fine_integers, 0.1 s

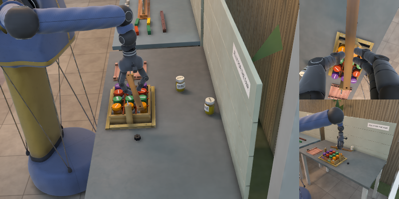R 685 -336 205, 1 -1 -100, -87 -48 -1, 22, tips 0 -23 175, 15 22 177, -15 22 177. Base. Camera 1214 -1734 1185, -25 78 -58, 96 27 -6
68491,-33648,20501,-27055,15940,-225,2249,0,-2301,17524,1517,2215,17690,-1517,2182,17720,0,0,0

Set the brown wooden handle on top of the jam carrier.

65884,-28943,20650,-26342,17044,-80,781,0,-1432,17207,1517,1555,17499,-1517,1445,17481,-13,6,0
